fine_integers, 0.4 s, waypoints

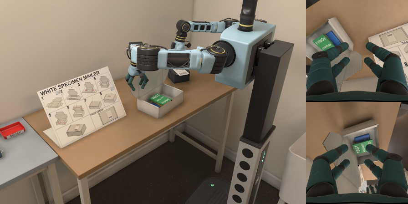R 487 -96 233, 5 25 -97, -95 30 3, 34, tips 19 -25 131, 19 25 131, -19 25 131, -19 -25 131. L 498 238 216, 6 -8 -99, 51 86 -4, 34, tips 19 25 131, 19 -25 131, -19 -25 131, -19 24 131. Base. Camera -428 1284 991, 52 -67 -53, -78 -62 1
48681,-9616,23278,-17327,23805,2628,3406,1869,-2510,13098,1857,2516,13090,-1857,2482,13098,-1857,-2478,13085,49781,23757,21562,8131,29455,-950,3361,1858,2525,13136,1857,-2456,13074,-1857,-2461,13096,-1857,2442,13079,0,0,0

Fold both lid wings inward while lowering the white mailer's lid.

52130,-12843,24600,-20457,20812,3662,3447,1868,-2550,13137,1857,2551,13102,-1857,2457,13105,-1857,-2512,13091,50925,22856,22821,13909,26452,-1845,3480,1840,2503,13169,1857,-2493,13082,-1857,-2497,13103,-1857,2478,13086,-1,3,4
